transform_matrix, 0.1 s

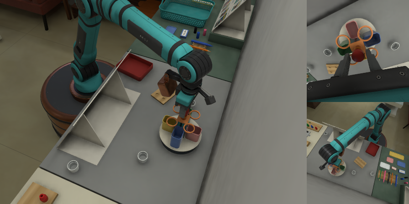R 836 -153 195, 0 0 -100, 8 -100 0, 41. Base. Camera 1049 -691 932, -35 52 -78, 81 58 3
matrix: 0.997 0.076 -0.001 0.836 0.076 -0.997 0.004 -0.153 -0.001 -0.004 -1.000 0.195; gripper: 0.041
base: 0.000 0.000 0.000

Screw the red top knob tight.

matrix: 0.937 0.348 -0.001 0.836 0.348 -0.937 -0.005 -0.153 -0.003 0.004 -1.000 0.194
